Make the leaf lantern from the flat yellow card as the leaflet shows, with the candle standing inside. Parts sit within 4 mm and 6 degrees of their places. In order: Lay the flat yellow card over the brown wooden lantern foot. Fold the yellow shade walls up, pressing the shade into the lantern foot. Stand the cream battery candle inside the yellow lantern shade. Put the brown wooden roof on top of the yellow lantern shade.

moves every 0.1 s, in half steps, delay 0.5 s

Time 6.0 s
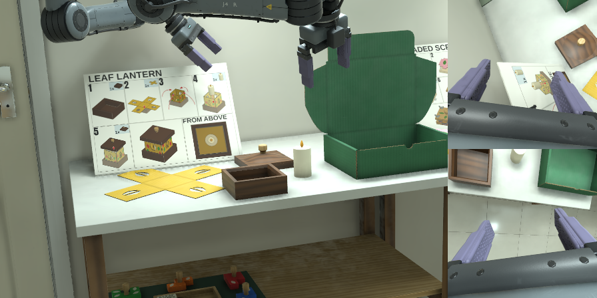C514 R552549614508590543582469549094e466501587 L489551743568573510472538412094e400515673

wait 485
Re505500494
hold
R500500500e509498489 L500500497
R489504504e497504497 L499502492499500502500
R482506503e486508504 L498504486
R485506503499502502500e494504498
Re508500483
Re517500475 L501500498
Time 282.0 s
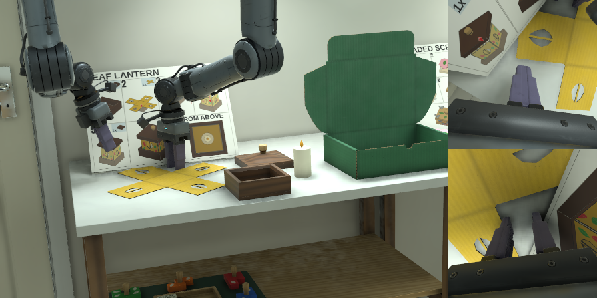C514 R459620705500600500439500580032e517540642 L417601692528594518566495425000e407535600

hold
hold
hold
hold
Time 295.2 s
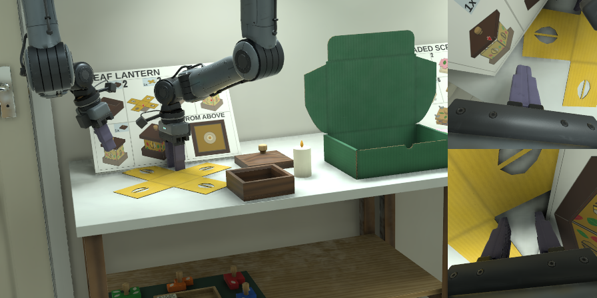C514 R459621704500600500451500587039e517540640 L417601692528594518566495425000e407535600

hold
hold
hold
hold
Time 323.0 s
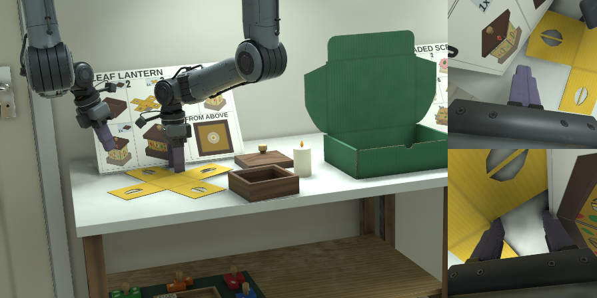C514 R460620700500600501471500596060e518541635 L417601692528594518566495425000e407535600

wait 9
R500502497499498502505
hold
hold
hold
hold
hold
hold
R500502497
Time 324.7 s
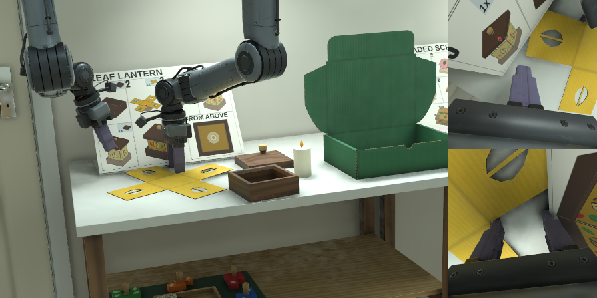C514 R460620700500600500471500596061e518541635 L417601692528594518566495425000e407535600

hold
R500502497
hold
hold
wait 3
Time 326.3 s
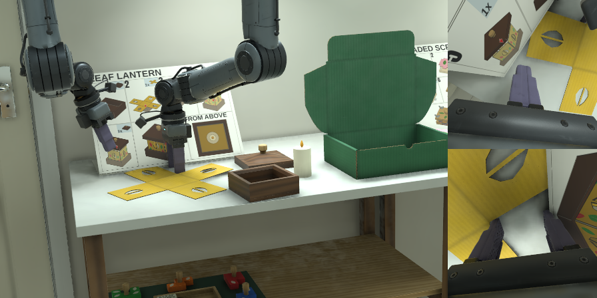C514 R460621699500600500470500595063e518541635 L417601692528594518566495425000e407535600

hold
hold
hold
hold
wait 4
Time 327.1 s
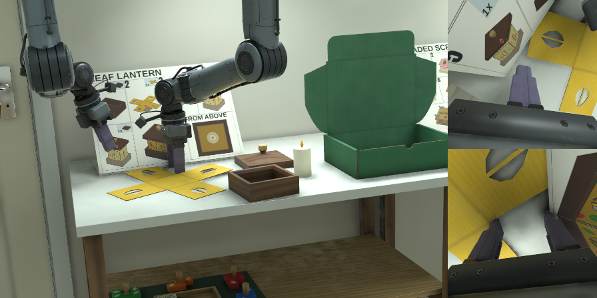C514 R460620699500600500471500596064e518541635 L417601692528594518566495425000e407535600

hold
hold
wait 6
R499502494
hold
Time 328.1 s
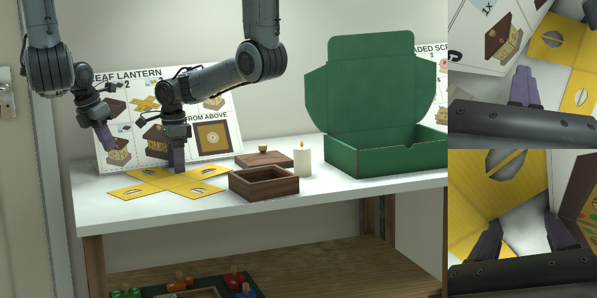C514 R460620699500600500471500596065e518541635 L417601692528594518566495425000e407535600

hold
hold
hold
hold
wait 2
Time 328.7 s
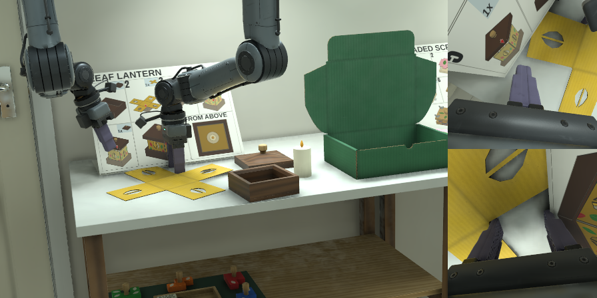C514 R460620699500600501471499596065e518541634 L417601692528594518566495425000e407535600

hold
hold
hold
hold
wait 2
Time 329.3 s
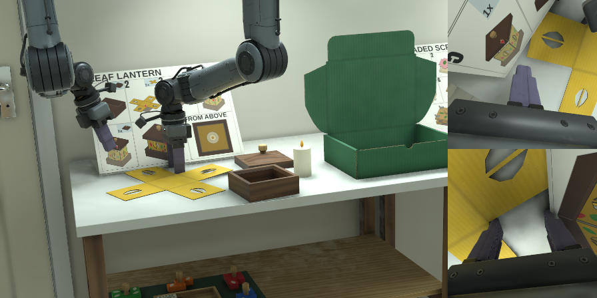C514 R460620699500600501471499596065e518541634 L417601692528594518566495425000e407535600

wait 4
R500502497
hold
R500502497500500500500
hold
hold
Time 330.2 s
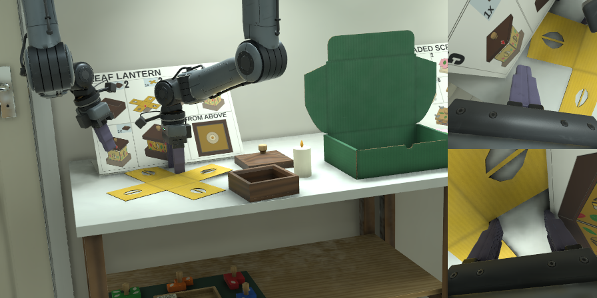C514 R460621698500600500471500596065e518541634 L417601692528594518566495425000e407535600

hold
hold
hold
hold
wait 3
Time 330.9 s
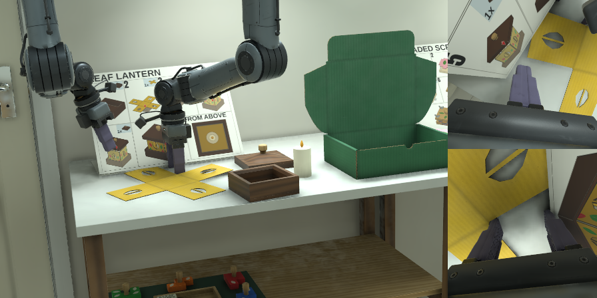C514 R460620698500600500471500596065e518541634 L417601692528594518566495425000e407535600

hold
hold
hold
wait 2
R500502497
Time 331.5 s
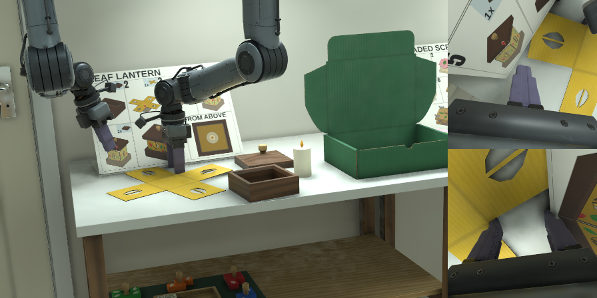C514 R460621698500600500471500596065e518541634 L417601692528594518566495425000e407535600

hold
hold
hold
hold
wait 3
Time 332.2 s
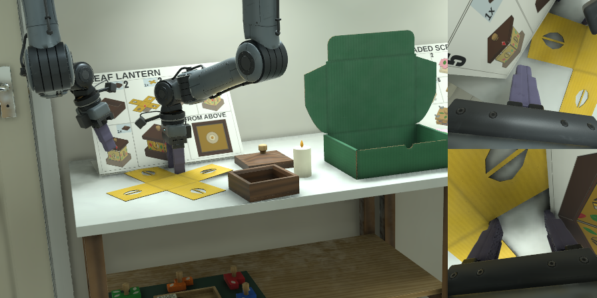C514 R460620698500600500471500596065e518541634 L417601692528594518566495425000e407535600

hold
hold
hold
hold
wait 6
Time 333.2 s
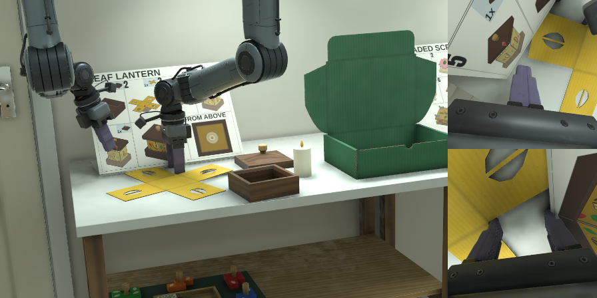C514 R460620698500600500471500596065e518541634 L417601692528594518566495425000e407535600

R501502498500500500506
hold
R500502497
hold
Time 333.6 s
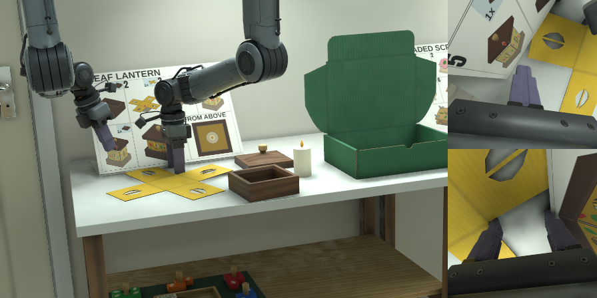C514 R460620698500600500471500596065e518541634 L417601692528594518566495425000e407535600

hold
hold
hold
hold
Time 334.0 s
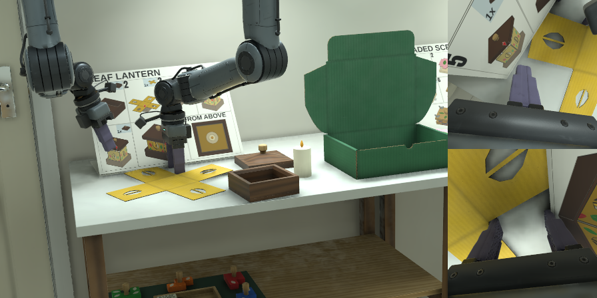C514 R460620698500600500470500595067e518541634 L417601692528594518566495425000e407535600

hold
hold
hold
hold
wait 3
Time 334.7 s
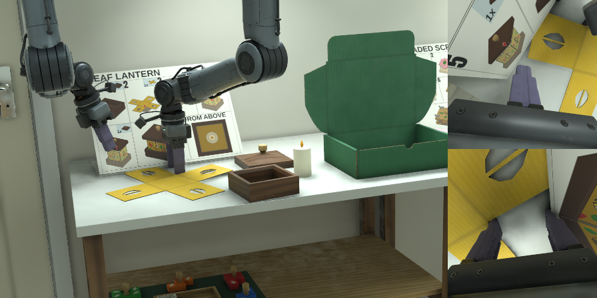C514 R460621698500600500470500596068e518541634 L417601692528594518566495425000e407535600

hold
hold
hold
hold
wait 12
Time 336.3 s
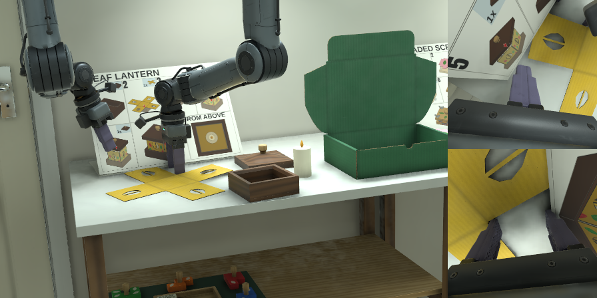C514 R460620698500600500471500596069e518541634 L417601692528594518566495425000e407535600

hold
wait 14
R501502498
hold
R501502496
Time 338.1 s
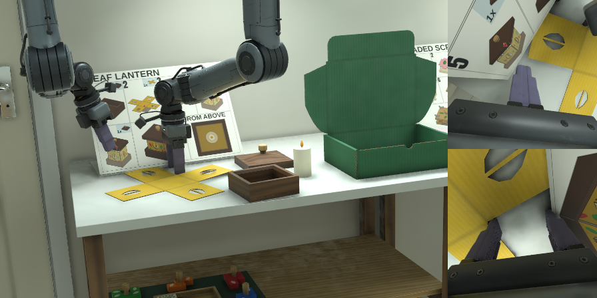C514 R460620698500600500471500596069e519541634 L417601692528594518566495425000e407535600

hold
hold
hold
hold
hold
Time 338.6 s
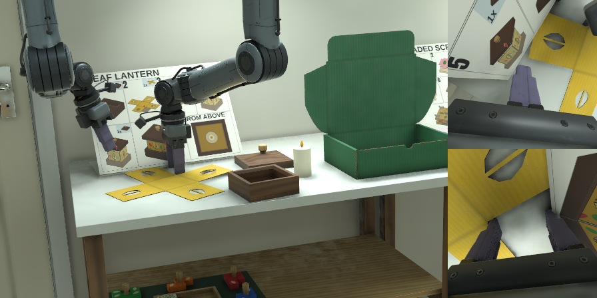C514 R460620698500600500471500596069e519541634 L417601692528594518566495425000e407535600

hold
hold
hold
hold
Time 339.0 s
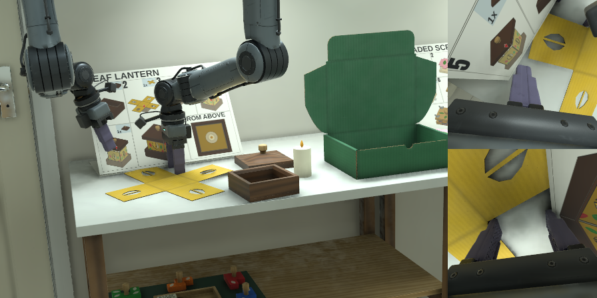C514 R460620698500600500470500596069e519541634 L417601692528594518566495425000e407535600

hold
hold
hold
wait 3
R501502498500500500505
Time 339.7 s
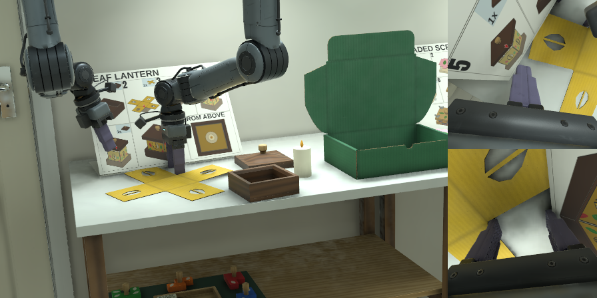C514 R460620697500600500470500596069e519541634 L417601692528594518566495425000e407535600

hold
hold
R501502496
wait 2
R501502498
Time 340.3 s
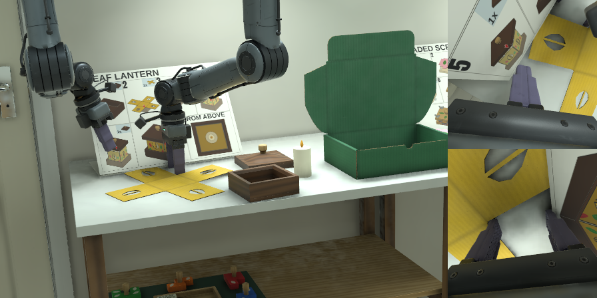C514 R460620697500600500470500596069e519541634 L417601692528594518566495425000e407535600

hold
hold
R501502498
hold
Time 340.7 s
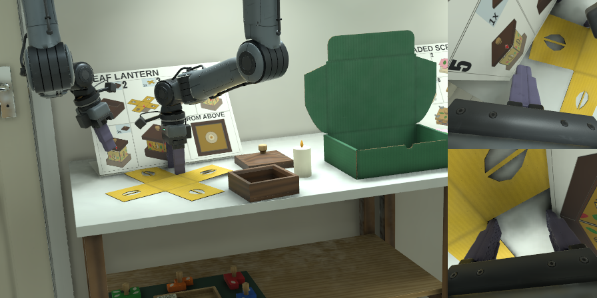C514 R460620697500600500470500595071e519541634 L417601692528594518566495425000e407535600

hold
hold
hold
hold
hold
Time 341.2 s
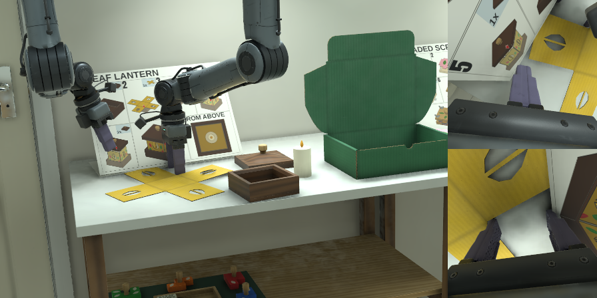C514 R460620697500600500470500595071e519541634 L417601692528594518566495425000e407535600

hold
hold
hold
hold
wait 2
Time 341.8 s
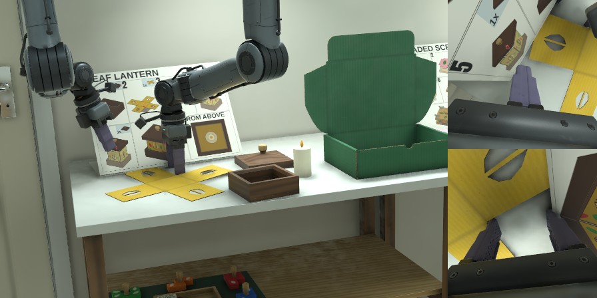C514 R460620697500600500470500595071e519541634 L417601692528594518566495425000e407535600

hold
hold
R501502496
hold
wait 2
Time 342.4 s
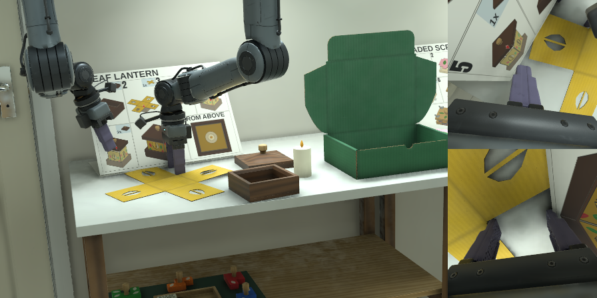C514 R460620697500600500470500595071e519541633 L417601692528594518566495425000e407535600

hold
hold
hold
hold
hold
